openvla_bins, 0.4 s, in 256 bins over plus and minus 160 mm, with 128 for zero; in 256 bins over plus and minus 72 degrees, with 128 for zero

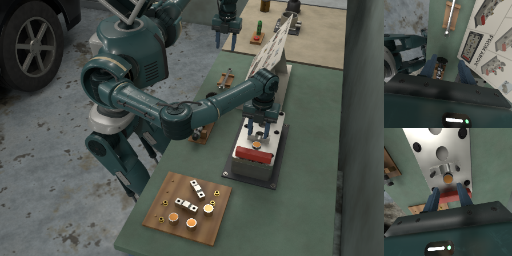R 220 16 1236, 0 75 66, 94 21 -25, 42. L 136 -332 1499, 0 75 66, 95 21 -24, 52. Base. Camera 1823, 0 -75 -66

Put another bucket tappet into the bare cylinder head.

76 175 79 128 140 139 103 128 128 128 128 128 128 119 128 128 128
